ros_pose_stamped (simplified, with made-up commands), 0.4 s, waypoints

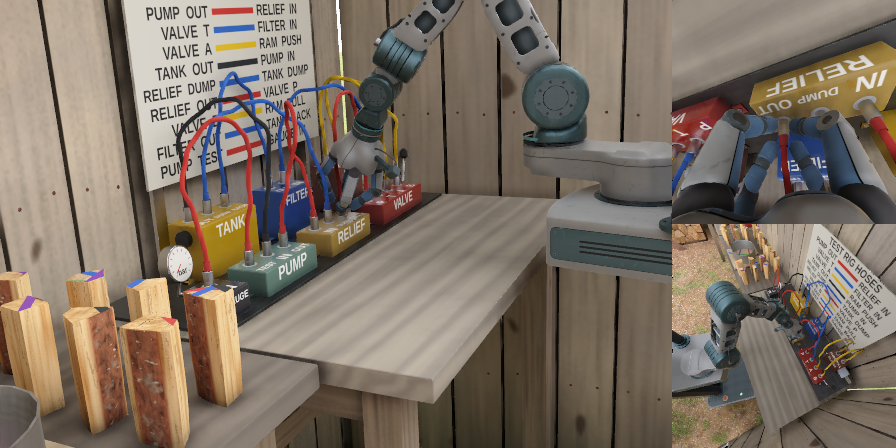R 639 85 87, 48 -7 -88, 73 59 35, 30, tips 0 -24 157, 22 0 157, 0 24 157, -25 0 157. Base. Camera -335 1281 445, 62 -74 -26, -78 -63 -7
pose: {position: {x: 0.6386, y: 0.0849, z: 0.0873}, orientation: {x: 0.444, y: 0.861, z: 0.081, w: 0.235}}
gripper: {position: 0.0297}
thumb: {thumb_x: 0.0000, thumb_y: -0.0245, thumb_z: 0.1570}
index: {index_x: 0.0224, index_y: 0.0000, index_z: 0.1566}
middle: {middle_x: 0.0000, middle_y: 0.0243, middle_z: 0.1572}
ring: {ring_x: -0.0245, ring_y: 0.0000, ring_z: 0.1570}
base: {forward: 0.0000, left: 0.0000, turn_left: 0.000}

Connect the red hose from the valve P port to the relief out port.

pose: {position: {x: 0.6366, y: 0.0859, z: 0.0906}, orientation: {x: 0.444, y: 0.861, z: 0.081, w: 0.235}}
gripper: {position: 0.0335}
thumb: {thumb_x: 0.0000, thumb_y: -0.0262, thumb_z: 0.1575}
index: {index_x: 0.0255, index_y: 0.0000, index_z: 0.1573}
middle: {middle_x: 0.0000, middle_y: 0.0257, middle_z: 0.1575}
ring: {ring_x: -0.0256, ring_y: 0.0000, ring_z: 0.1576}
base: {forward: -0.0001, left: 0.0000, turn_left: 0.000}
